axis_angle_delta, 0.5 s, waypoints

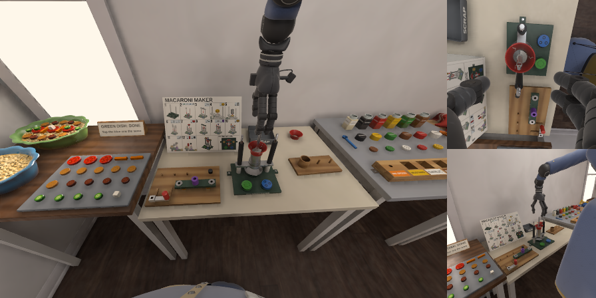R 618 -53 306, 0 2 -100, -98 -19 0, 94, tips 0 -59 177, 15 58 178, -15 58 178. Head 8 42. Camera 137 7 587, 74 11 -67, 14 -99 0

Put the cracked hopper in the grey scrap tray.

position: 1.0 -1.6 -10.6; rotation: -0.92 -0.37 -0.12 0.6; gripper: 9.5; thumb: 0.0 0.0 0.0; index: 0.0 0.0 0.0; middle: 0.0 0.0 0.0
